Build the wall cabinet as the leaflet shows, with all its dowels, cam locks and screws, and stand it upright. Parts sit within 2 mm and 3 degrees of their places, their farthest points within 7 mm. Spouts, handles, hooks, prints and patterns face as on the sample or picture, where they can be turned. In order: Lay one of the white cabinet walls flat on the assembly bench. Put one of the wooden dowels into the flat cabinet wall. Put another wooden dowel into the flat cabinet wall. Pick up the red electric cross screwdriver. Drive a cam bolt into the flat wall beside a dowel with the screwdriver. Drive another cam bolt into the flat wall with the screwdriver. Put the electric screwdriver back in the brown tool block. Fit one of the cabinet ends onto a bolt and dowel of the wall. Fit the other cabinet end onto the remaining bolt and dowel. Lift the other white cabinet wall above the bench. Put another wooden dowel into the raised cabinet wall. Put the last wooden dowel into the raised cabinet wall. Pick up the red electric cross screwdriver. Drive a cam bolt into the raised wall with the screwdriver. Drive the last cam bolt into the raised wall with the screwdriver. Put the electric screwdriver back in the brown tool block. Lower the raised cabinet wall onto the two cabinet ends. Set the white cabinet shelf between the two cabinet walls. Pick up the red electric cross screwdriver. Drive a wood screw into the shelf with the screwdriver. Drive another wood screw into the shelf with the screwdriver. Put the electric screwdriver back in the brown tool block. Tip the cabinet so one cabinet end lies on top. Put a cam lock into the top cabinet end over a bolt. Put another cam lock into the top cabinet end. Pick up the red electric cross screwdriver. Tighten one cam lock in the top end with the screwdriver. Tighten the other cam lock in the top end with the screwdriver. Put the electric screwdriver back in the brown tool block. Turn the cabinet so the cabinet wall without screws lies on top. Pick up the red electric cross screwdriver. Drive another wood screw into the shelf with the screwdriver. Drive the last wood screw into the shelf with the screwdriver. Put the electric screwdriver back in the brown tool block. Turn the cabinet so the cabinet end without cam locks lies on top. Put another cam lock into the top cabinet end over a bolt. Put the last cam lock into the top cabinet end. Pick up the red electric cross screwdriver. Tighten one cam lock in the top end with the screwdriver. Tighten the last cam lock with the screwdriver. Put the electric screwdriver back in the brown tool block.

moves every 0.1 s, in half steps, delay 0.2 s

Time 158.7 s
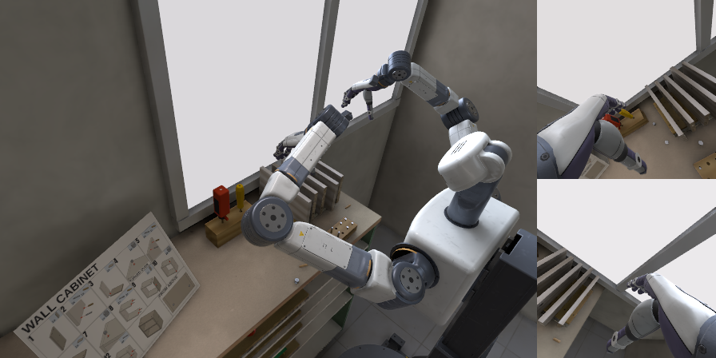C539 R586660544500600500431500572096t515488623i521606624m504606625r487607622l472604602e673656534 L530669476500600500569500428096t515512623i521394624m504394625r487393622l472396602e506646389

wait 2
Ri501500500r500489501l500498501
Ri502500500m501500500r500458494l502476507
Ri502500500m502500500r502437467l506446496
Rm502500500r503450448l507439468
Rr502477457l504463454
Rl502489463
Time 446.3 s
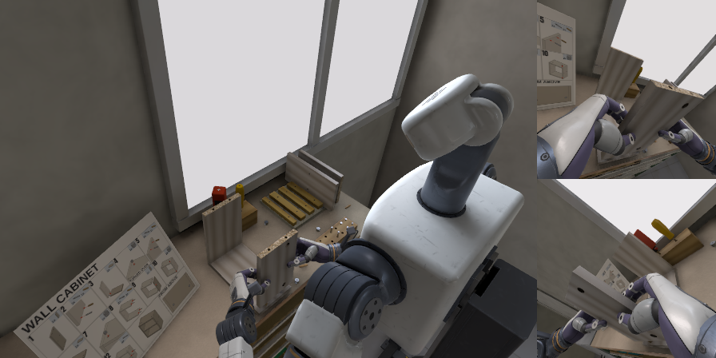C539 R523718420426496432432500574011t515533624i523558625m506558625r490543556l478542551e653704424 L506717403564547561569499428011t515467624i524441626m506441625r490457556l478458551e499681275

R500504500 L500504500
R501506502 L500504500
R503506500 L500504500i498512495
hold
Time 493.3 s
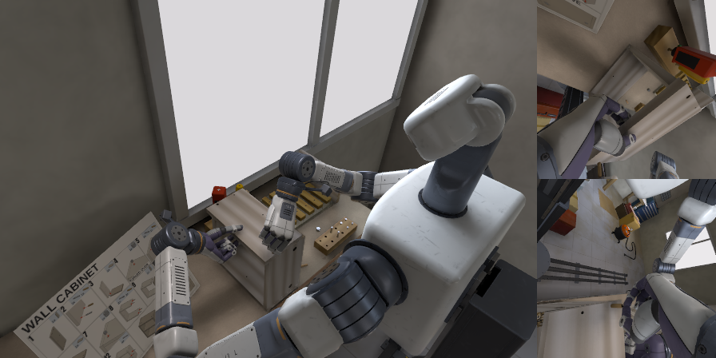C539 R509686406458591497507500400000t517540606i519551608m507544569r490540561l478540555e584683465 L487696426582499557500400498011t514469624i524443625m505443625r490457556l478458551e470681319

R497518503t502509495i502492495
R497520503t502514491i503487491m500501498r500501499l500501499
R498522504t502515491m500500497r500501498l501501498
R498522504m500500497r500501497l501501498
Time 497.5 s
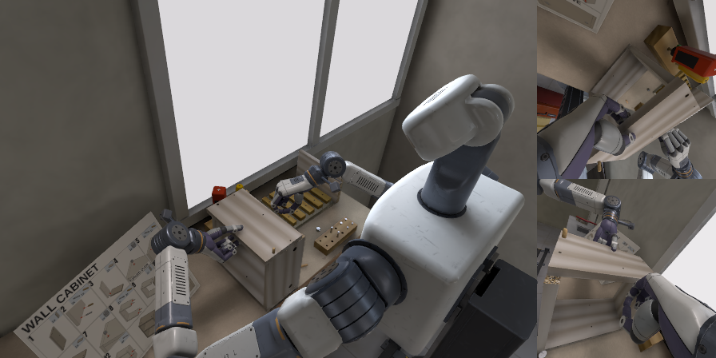C539 R518705454472593477405470491000t517540605i520551607m506544568r490542560l478540554e628697458 L487695426582499557501400498010t515466624i524441626m505441625r490457556l478458551e470681318

R500564503484536493500
R500566503482536491500
R500566503482536491500
R503566503482536491500
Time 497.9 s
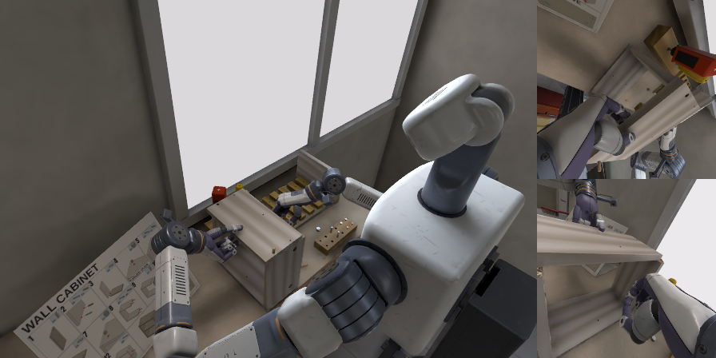C539 R518718454470592473405475518000t517540605i520551607m506544568r490542560l478540554e632703447 L487695426582499557501400498010t515466624i524441626m505441625r490457556l478458551e470680318

R503564503482536491500
R500566503482536491500
R500566503482536491500
R500566503482538491500
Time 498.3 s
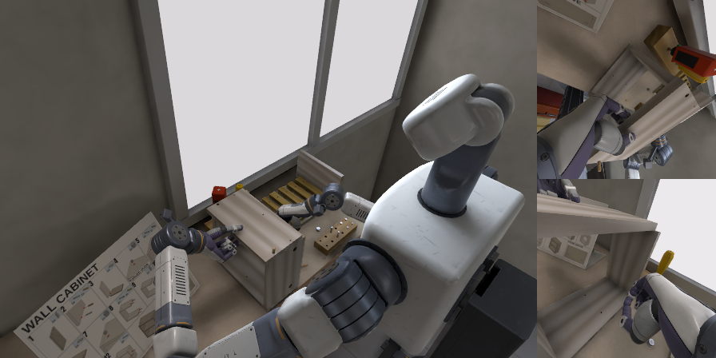C539 R519731454469589468411484543000t517540605i520551607m506544568r490542560l478540554e632708436 L487695426582499557501400498010t515466624i524441626m505441625r490457556l478458551e470680318

R498566501484536493500
R492578494486532493500e485510460
R486590486488526492500e490504488
R480580483493516495500e489502499
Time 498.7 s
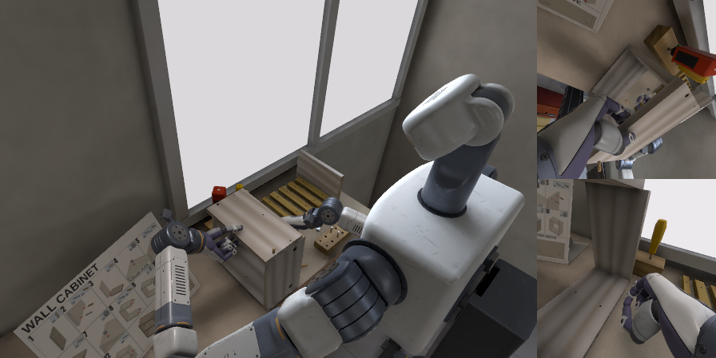C539 R518744455465587466424495565000t517540605i520551607m506544568r490542560l478540554e629711424 L487695426582499557501400498010t515466624i524441626m505441625r490457556l478458551e470680318

R482558484496508498500e490500503 Lt502472487
R488530489e494500502
Re498500501
hold
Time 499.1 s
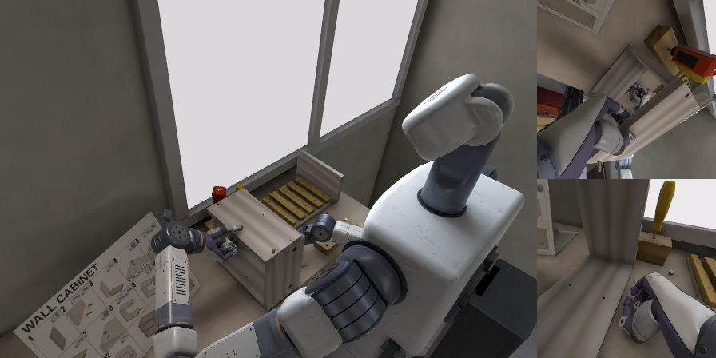C539 R515758451464586465431501572000t517540605i520551607m506544568r490542560l478540554e627712422 L487695426582499557500400498010t515466624i524441626m505441625r490457556l478458551e470680318

hold
hold
hold
R501500502
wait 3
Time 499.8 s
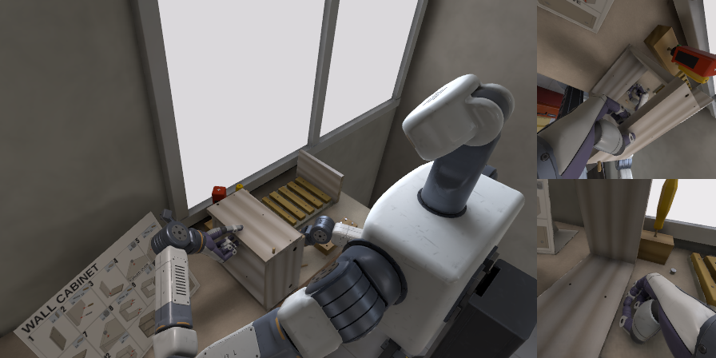C539 R515758451464586465431501572000t517540605i520551607m506544568r490542560l478540554e627712422 L487695426582499557500400498010t515466624i524441626m505441625r490457556l478458551e470680318

R496500495
R491500492
R488500489e493502501
R487500490e495500507
R487500490e495498509
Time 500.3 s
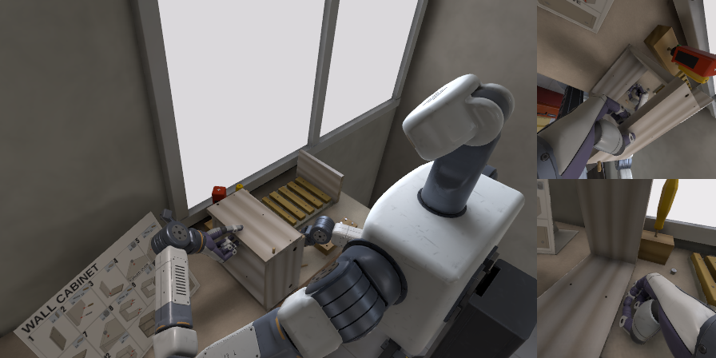C539 R514758450464586465431501572000t517540605i520551607m506544568r490542560l478540554e627712422 L487695426582499557501400498010t515466624i524441626m505441625r490457556l478458551e470680318

R480500485e492498509
R477500482e488500507 L499504498
R475498479e487500506 L495504497
R475498479500500500500e485500504 L488504492
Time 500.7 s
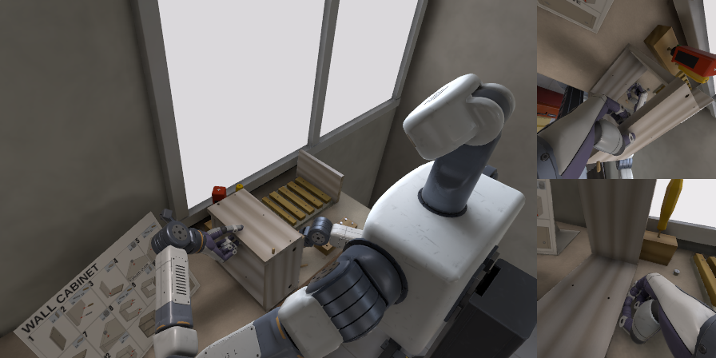C539 R513758449464587465431501573000t517540605i520551607m506544568r490542560l478540554e626712424 L488695426582500557501400498010t514466624i524441626m505441625r490457556l478458551e470680318

R472498479i500499500e484500506 L484504490
R473498481e484500506 L483504488
R476498481e485500507 L483504488
R482500484e489500509 L487504490
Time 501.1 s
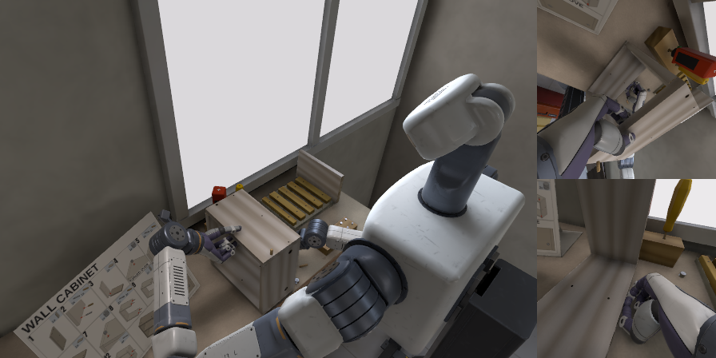C539 R509758447464587465431501573000t517540605i520551606m506544568r490542560l478540554e623712425 L486695425582499557500400498010t514466624i524441626m505441625r490457556l478458551e470680318

R484500487e492498509 L489504493
Re495498507
hold
Ri500499500 L499504498
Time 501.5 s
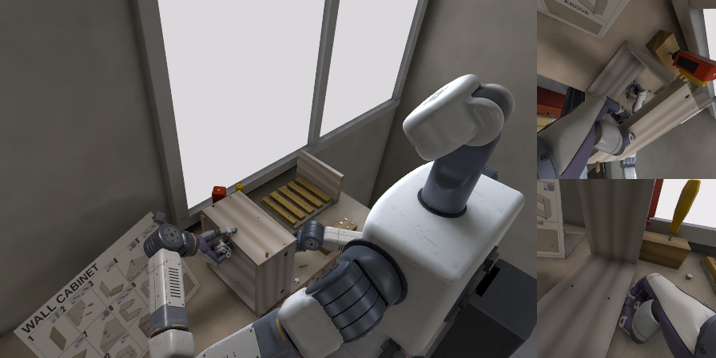C539 R506758445464587465431500573000t517540605i520551607m506544568r490542560l478540554e622711427 L483695423582499557501400498010t514466624i524441626m505441625r490457556l478458551e469679316

Rt500501500
hold
hold
hold
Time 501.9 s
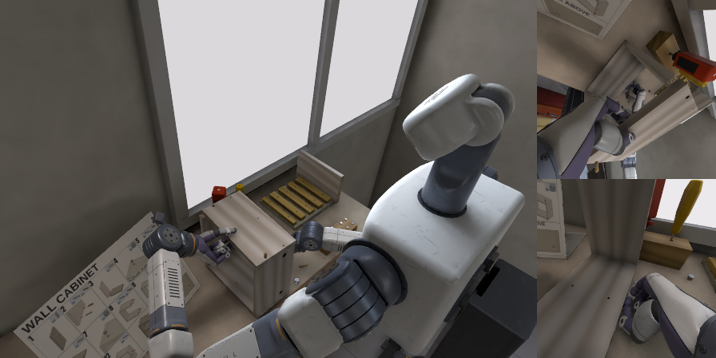C539 R506758444464587465431500573000t517540606i520551607m506544568r490542560l478540554e621711428 L483695423582499557501400498010t514466624i524441626m505441625r490457556l478458551e469679316

hold
hold
hold
Lt502472488i498512495
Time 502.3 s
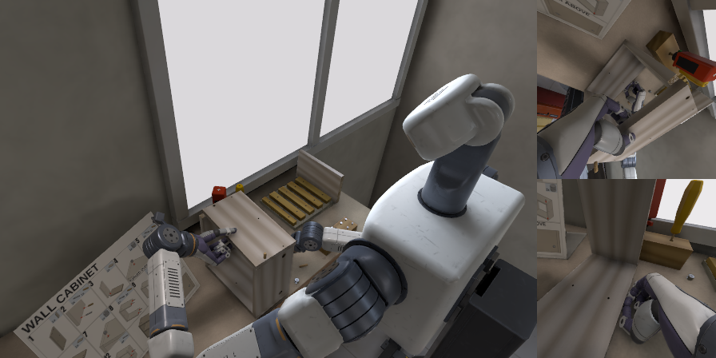C539 R505758444464587465431500572000t517539606i520551607m506544568r490542560l478540554e621711427 L483695423582499557501400498010t514466624i524441626m505441625r490457556l478458551e469679316

hold
hold
R518486519
R541474536500502500500t501500499i500502500m500500501r500499501l501500501
R568472537503510497500t500495500i499507500m500499503r500499503l501499502
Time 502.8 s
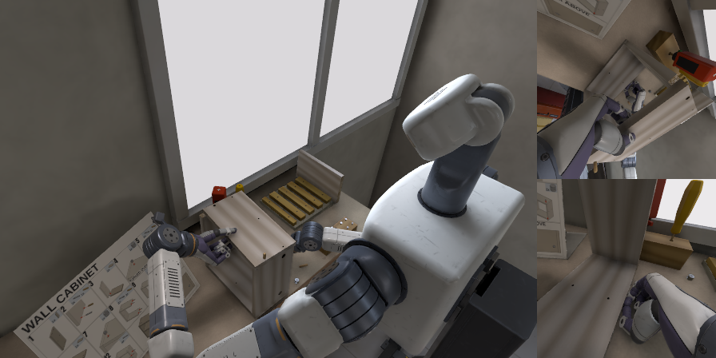C539 R505758444464586465431501572000t517539606i520551607m506544568r490542560l478540554e621711427 L483695423582499557500400498010t514467624i524441625m505441625r490457556l478458551e469679316

R585480520503520495500t501491500i499512500m500500505r500498504l501498503
R590488498504530492500i498510501m500500505l500498503
R588496484505536491500t500495501m500500502r500500502l500500502
R583502478505538491500m500500502r500500502
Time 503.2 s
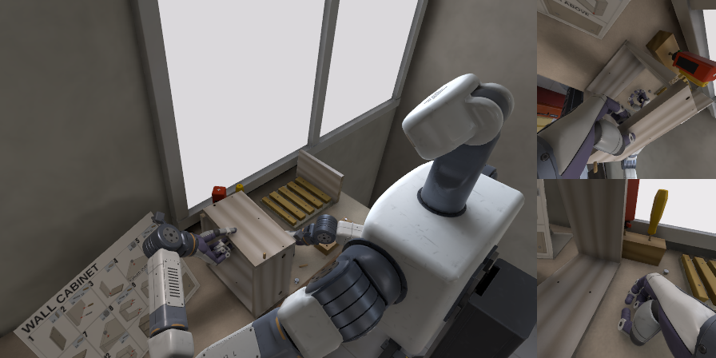C539 R519753450463588470438501578004t517533606i519560607m506544572r490540563l479539557e631710427 L483695424582499557500400498010t514467624i524441625m505441625r490457556l478458551e469679316

R583504478507538489500l500501501e545492395
R571502482506534492500r500500501e541488424
R555502485505526493500e535486458
R530502493502514496500t500501500e520492483
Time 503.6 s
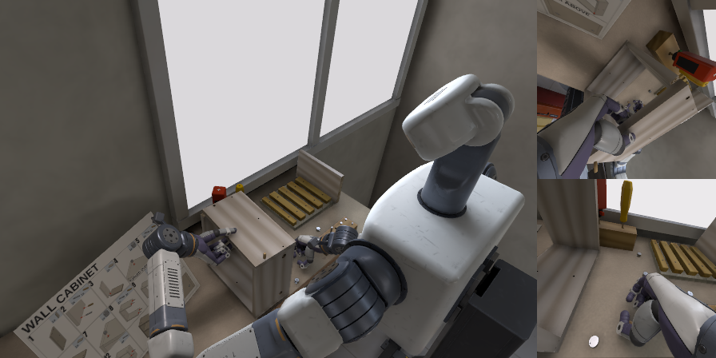C539 R536753446462591483459501591008t517530607i518564608m506544574r490540566l478539559e642710408 L483695423582499557500400498010t514467624i524441625m505441625r490457556l478458551e469679316

Re508496494
hold
hold
R499500498
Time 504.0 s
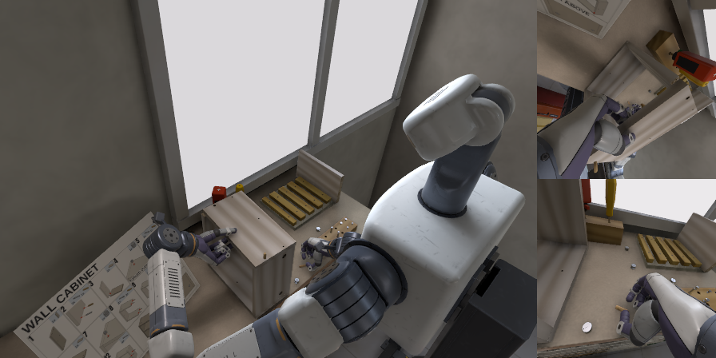C539 R542753445463592487468500595007t517531607i518564608m506544574r490540566l478539559e647708403 L483695423582499557500400498010t514467624i524441625m505441625r490457556l478458551e469679316

hold
hold
R499500498
hold
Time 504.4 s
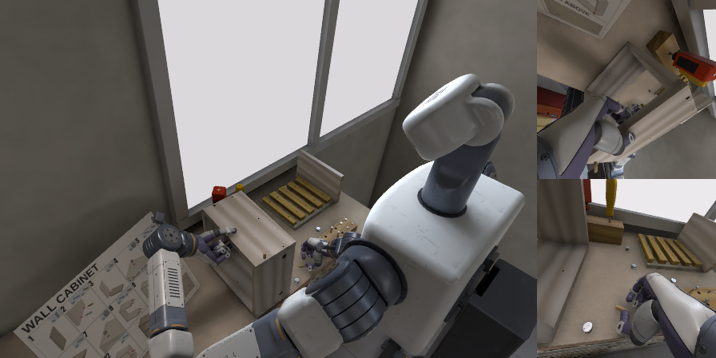C539 R541753445463592487468500595007t517531607i518564608m506544574r490540566l478539559e647708402 L483695423582499557500400498010t514467624i524441625m505441625r490457556l478458551e469679316

hold
hold
R499502498
R498512501500496500500
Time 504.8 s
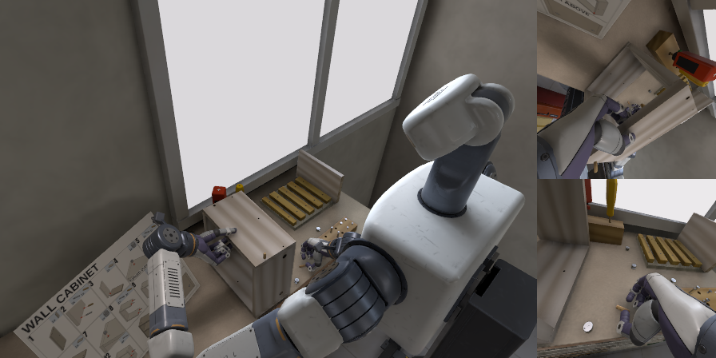C539 R541753445463592487468500595007t517531607i518564608m506544574r490540566l478539559e647708402 L483695423582499557500400498010t514467624i524441625m505441625r490457556l478458551e469679316

R497522503500492500500
R498522504500492500500
R500518503
R500514500500498500500
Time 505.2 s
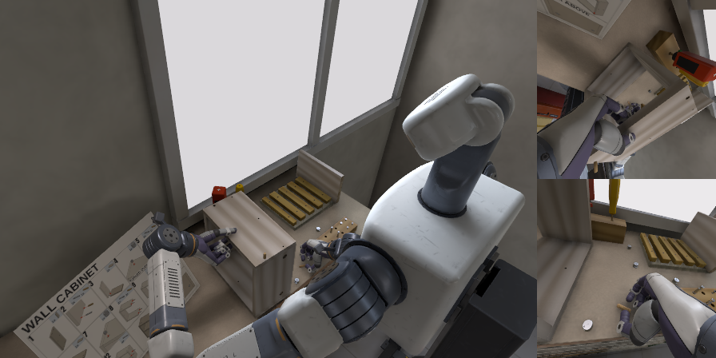C539 R541756445464592486465500594007t517531607i518564608m506544574r490540566l478539559e647708404 L483695423582499557500400498010t514467624i524441625m505441625r490457556l478458551e469679316

R500514500
hold
R498504501
hold
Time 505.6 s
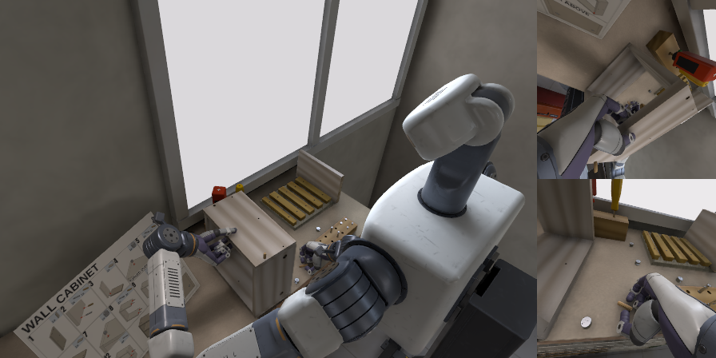C539 R541759445464592485463500593007t517531607i518564608m506544574r490540566l478539559e647708405 L483695423582499557500400498010t514467624i524441625m505441625r490457556l478458551e469679316

Ri500499500
hold
Rt500504500i501495500
hold
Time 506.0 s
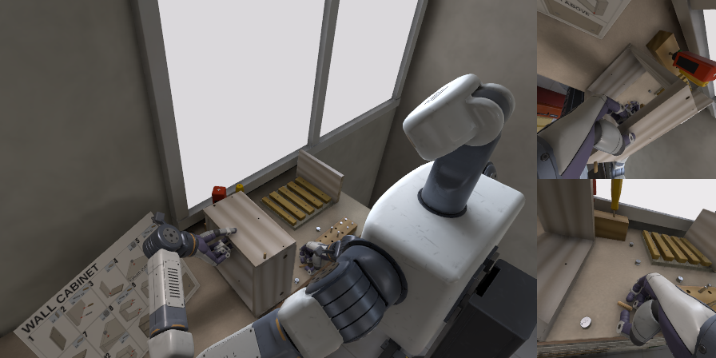C539 R541759445464592485463500593007t517531606i518563608m506544574r490540566l478539559e647708405 L483695423582499557500400498010t514467624i524441625m505441625r490457556l478458551e469679316

Rt500504500i501495500
Ri500495500
Ri500495500
Rt500502500i501495500
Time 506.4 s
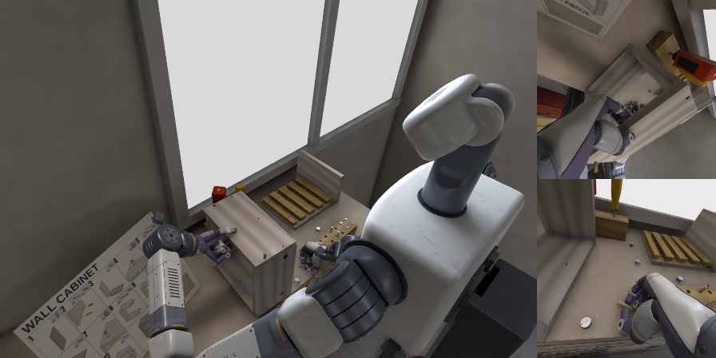C539 R541759445464592485463500593001t518535606i519558608m506544574r490540566l478539559e647708405 L483695423582499557500400498010t514467624i524441625m505441625r490457556l478458551e469679316

Rt500498500i500499500
Rt500500498i500498498m500500499r500501499
Rt500502498i500497498m500500497r500500497l501500498
hold
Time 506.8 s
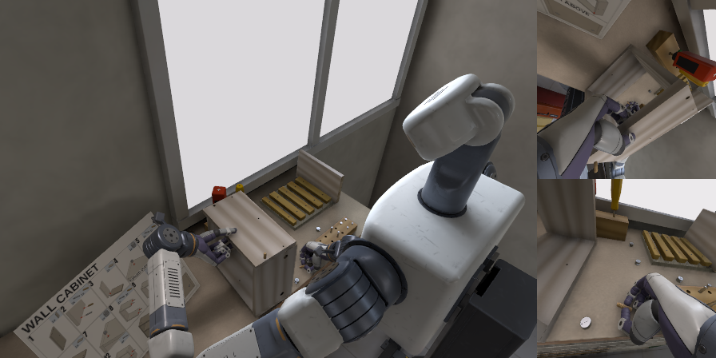C539 R541759445464592485463500593000t518535607i519555608m506544574r490540566l478539559e647708405 L483695423582499557500400498010t514467624i524441625m505441625r490457556l478458551e469679316

Rt500503499m500500497r500500497l501501497
Rt500502500i500499500m500500497r500500497
Rm500500497r500501498l500501498
hold
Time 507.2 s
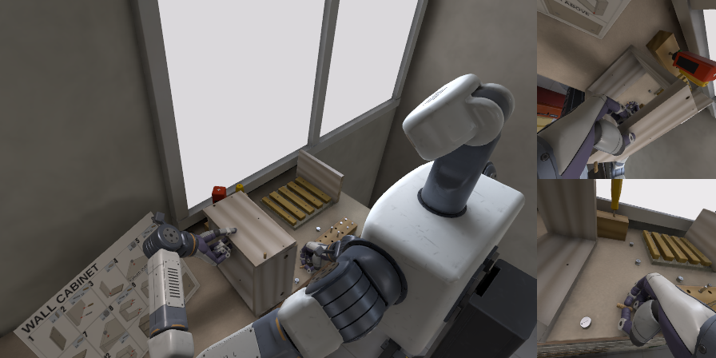C539 R541759445464592485463500593000t518536606i519554608m507544571r490540562l479540556e647708405 L483695423582499557500400498010t514467624i524441625m505441625r490457556l478458551e469679316

Ri500498499
hold
hold
R498502501
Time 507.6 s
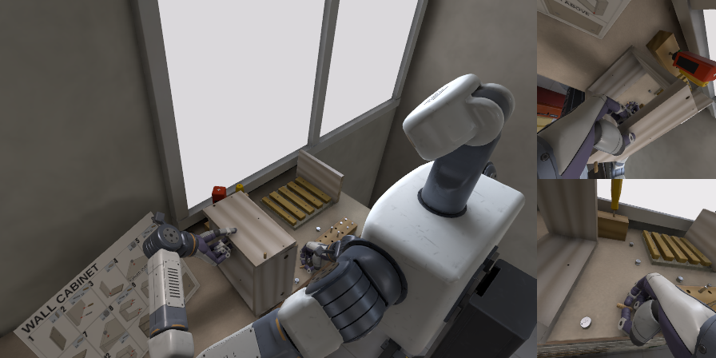C539 R541759445464592485463500593000t517536606i519554608m507544568r490541561l479540555e647708405 L483695423582499557500400498010t514467624i524441625m505441625r490457556l478458551e469679316

hold
hold
hold
hold
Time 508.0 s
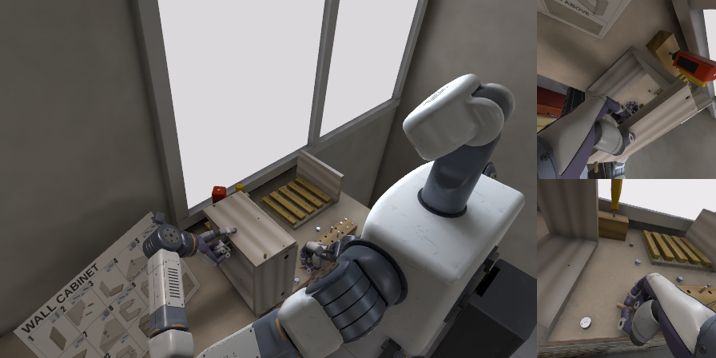C539 R541759445464592485463500593000t517536606i519554608m507544568r490541561l479540555e647708405 L483695423582499557500400498010t514467624i524441625m505441625r490457556l478458551e469679316

hold
hold
Rt501503499i501497499m500500499r500501499l500500499
Rt501504499m500500498r500501498
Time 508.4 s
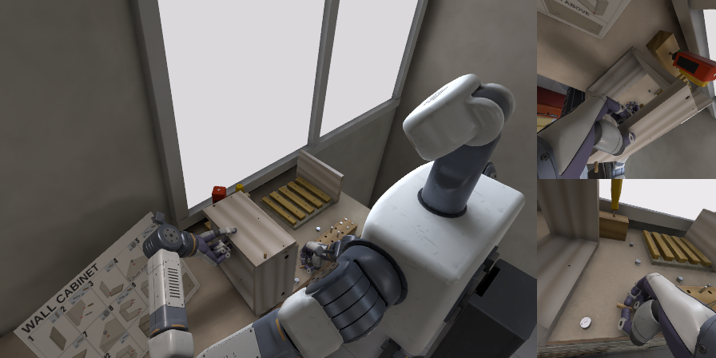C539 R541759445464592485463500593000t517536606i519554608m507544568r490541561l479540555e647708405 L483695423582499557500400498010t514467624i524441625m505441625r490457556l478458551e469679316

Rt501504498i501496498l500500498
Ri500497498m500501498
Rr499501499l500501499
Rt500503499i500498499
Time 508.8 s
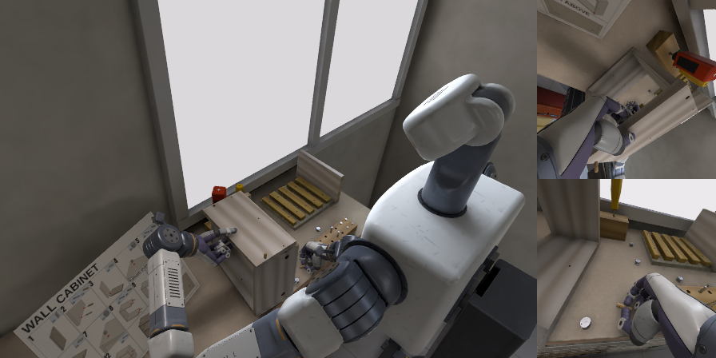C539 R541759445464592485463500593000t518536606i519553608m507544567r490542559l478540553e647708405 L483695423582499557500400498010t514467624i524441625m505441625r490457556l478458551e469679316

Rt500502499m500500501l500500501
Rm500499502r500499501l501499501
hold
hold
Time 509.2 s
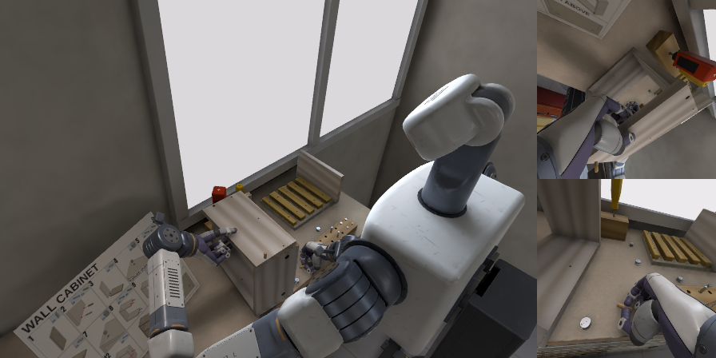C539 R541759445464592485463500593000t518536606i519553608m507545566r490542558l478541553e647708405 L483695423582499557500400498010t514467624i524441625m505441625r490457556l478458551e469679316

hold
hold
hold
hold
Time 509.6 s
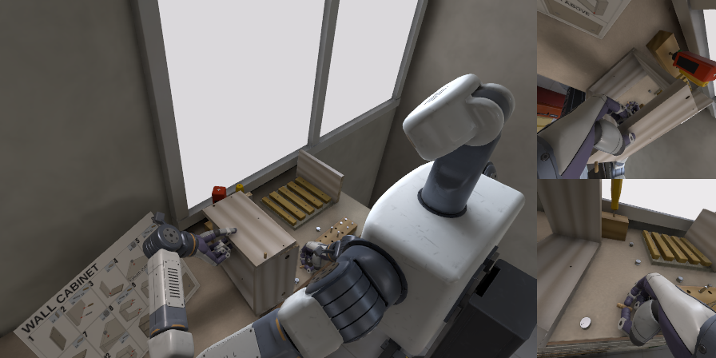C539 R541759445464592485463500593000t518536606i519553608m507544567r490541559l479540554e647708405 L483695423582499557500400498010t514467624i524441625m505441625r490457556l478458551e469679316

hold
hold
hold
hold
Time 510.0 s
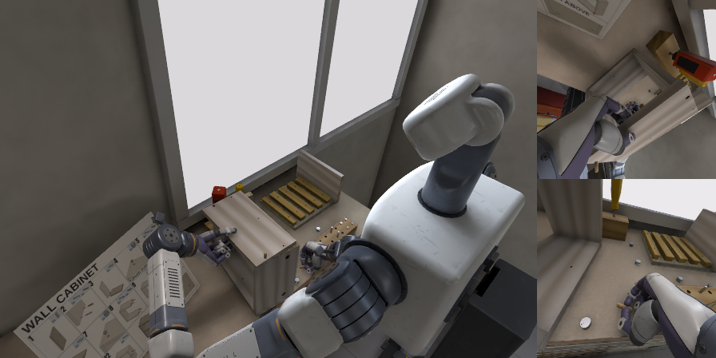C539 R541759445464592485463500593000t518536606i519553608m507544567r490541559l479540554e647708405 L483695423582499557500400498010t514467624i524441625m505441625r490457556l478458551e469679316

hold
hold
hold
hold
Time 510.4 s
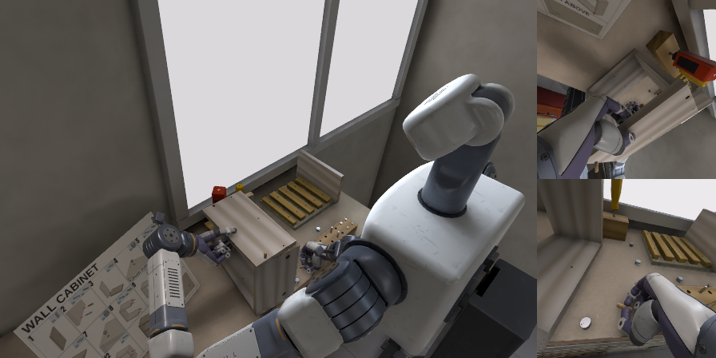C539 R541759445464592485463500593000t518536606i519553608m507544567r490541559l479540554e647708405 L483695423582499557500400498010t514467624i524441625m505441625r490457556l478458551e469679316

hold
L503504503500504500500
L508504509500506500500
L513504515500510500500
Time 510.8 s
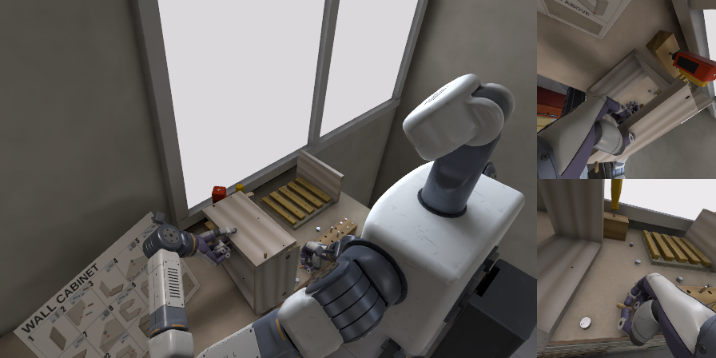C539 R541759445464592485463500593000t518536606i519553608m507544567r490541559l479540554e647708405 L483695423582499557500400498010t514467624i524441625m505441625r490457556l478458551e469679316

L517502520500512500500
L518502522500514500500
L519504520500514500500
L516504516500512500500
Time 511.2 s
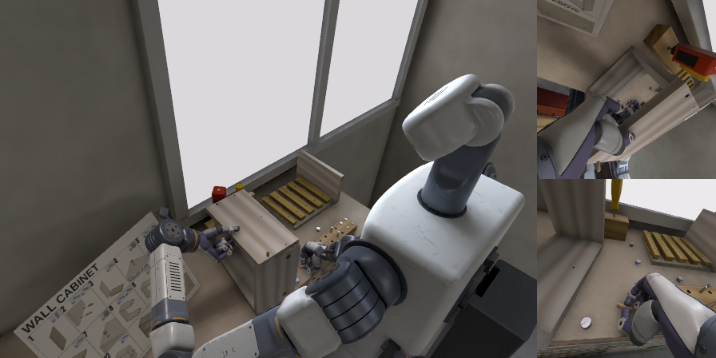C539 R541759445464592486463500593000t518536606i519553608m507544567r490541559l479540554e647708405 L486695426586499551500400498010t514467624i524441625m505441625r490457556l478458551e469680321

Rt501503499 L512504511500508500500
hold
hold
Rt500502500r500500501l500500501
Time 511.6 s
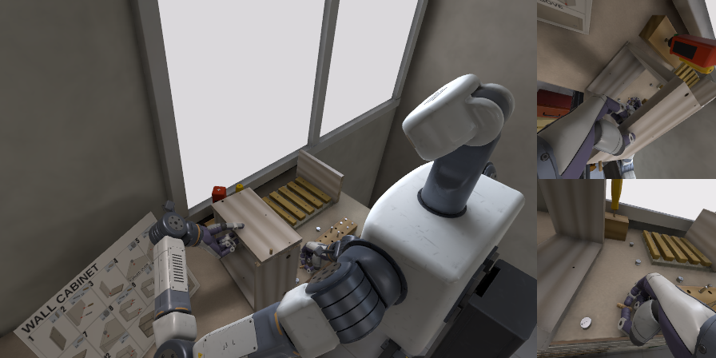C539 R541759445464592485463500593000t518536606i519553608m507544567r490541559l479540554e647708405 L488695428589499545500400498010t514467624i524441625m505441625r490457556l478458551e469680326

hold
hold
L498500501
hold
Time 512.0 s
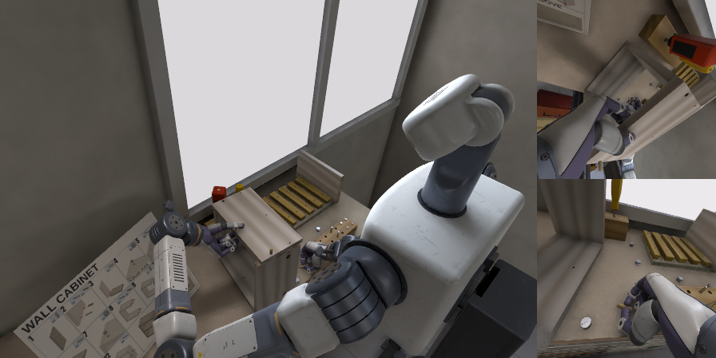C539 R541759445464592485463500593000t518536606i519553608m507544567r490541560l478540555e647708405 L488695428589500545500400498010t514467624i524441625m505441625r490457556l478458551e469680327

hold
hold
L500502500t502475490m500506498
Rt501503499 L501502502t501488496i499505498m500503499
Ri501497498r500500499l501500499 Lt500501500i500499500m500499500
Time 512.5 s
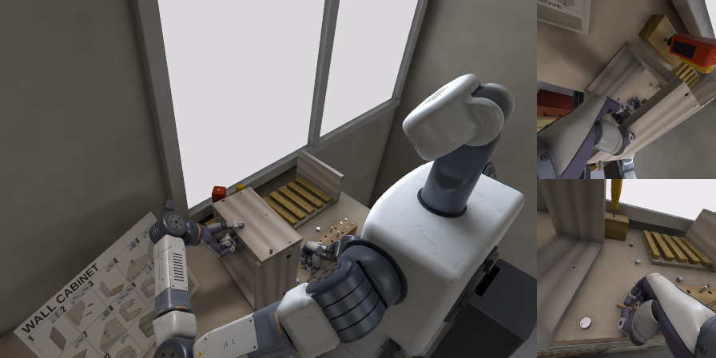C539 R541759445464592485463500593000t518536606i519553608m507544567r490541560l478540555e647708405 L488695428589500545500400498010t514466624i524441625m505441625r490457556l478458551e469680327

Rt501504498i501496498m500501499r500501498 L503502500t500502500i500497500m500497500
Rm500501498l500501498 Lt500504500i500495500m500495500
Rt500505498m500500497r500501498l500501498 L500502500t500511500i500487500m500488500r500501502l500501501
Rm500500497r500501498 Lt500513500m500489500r500502506l501502505
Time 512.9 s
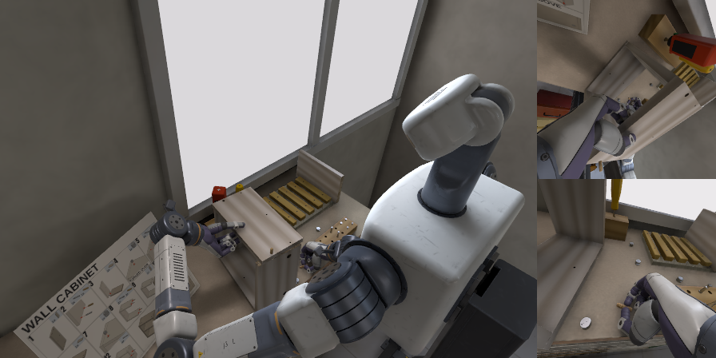C539 R541759445464592485463500593000t518536606i519553608m507544567r490542560l479540554e647708405 L488695428589500545500400498014t514469624i524440625m505439625r490457556l478458551e469680327

Rr500501498l500501498 Lt500508500r500501504l500501503
Lm501497500r500503504l501501505
Lt501499500r500502504l501501504
hold
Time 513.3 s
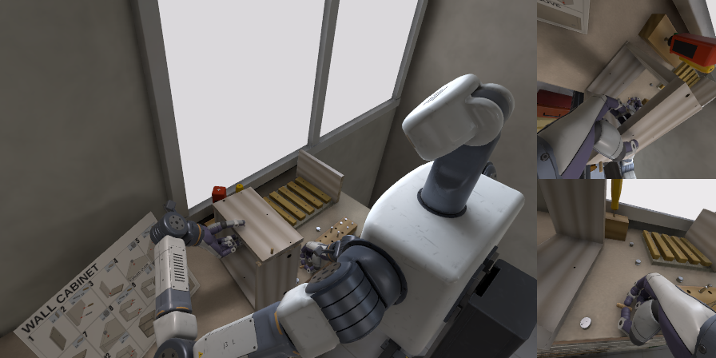C539 R541759445464592485463500593000t518536606i519553608m507544564r490543557l478541552e647708405 L488695428589499545500400498038t514480624i524427625m506427625r490459560l478460555e469680327

Ll500500502
Lr500499502l500500501
hold
hold
hold
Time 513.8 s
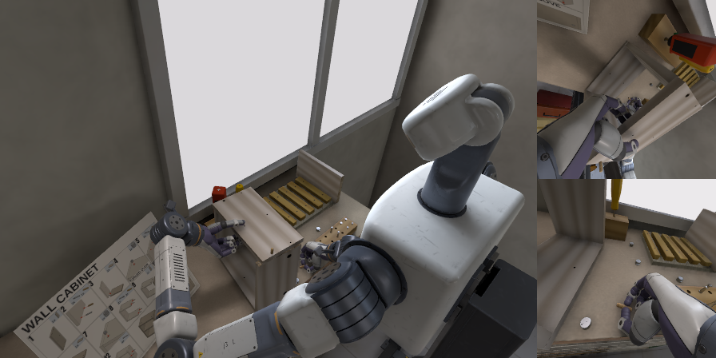C539 R541759445464592485463500593000t518536606i519553608m507544563r490543556l478542551e647708405 L488695428589499545500400498038t515480624i524427625m506427626r490460565l479461559e469680327

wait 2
R500488500
R500472500502498499500
R497452505507494499500t500503499i500497498
R492436509513488500500t501502499m500500502r500499501l501499502
